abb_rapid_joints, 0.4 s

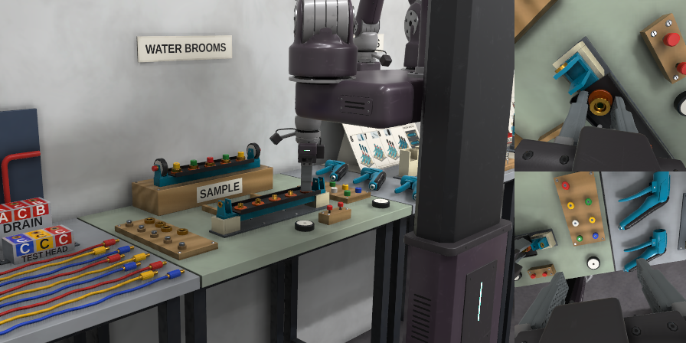R joints 28 28 17 110 0 25 -28, 377 -357 1076, 0 0 -100, 0 -100 0, 94. L joints -44 63 35 55 -1 26 -92, 383 -126 872, 1 0 -100, -68 73 -1, 33. Torso joints 883. Base. Camera -739 1107 1298, 71 -66 -23, -68 -73 0
T_ROB_R: MoveAbsJ [27.8,28.2,17.4,109.9,-0.1,24.5,-27.8], vmax, fine, tool0;
T_ROB_R: g_MoveTo 94.0;
T_ROB_L: MoveAbsJ [-44.5,63.0,34.8,55.3,-0.7,26.3,-92.0], vmax, fine, tool0;
T_ROB_L: g_MoveTo 33.3;
Set_torso [882.9];
Set_base [0.0,0.0,0.0];

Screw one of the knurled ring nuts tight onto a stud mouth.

T_ROB_R: MoveAbsJ [27.9,27.7,17.2,110.1,-0.1,25.0,-27.8], vmax, fine, tool0;
T_ROB_L: MoveAbsJ [-44.4,61.9,36.5,54.1,-0.4,27.1,-40.7], vmax, fine, tool0;
Set_torso [879.5];
Set_base [0.1,0.0,0.0];
